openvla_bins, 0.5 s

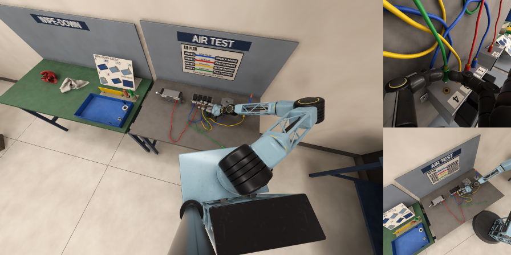R 143 -147 1254, -65 -4 76, -66 -47 -58, 7, tips 0 -19 160, 30 126 156, 0 11 159, -30 125 156. Camera 1095, 0 -45 -89

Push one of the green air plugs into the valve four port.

129 121 129 124 129 131 0 128 128 128 128 128 128 128 128 128 128 128 128
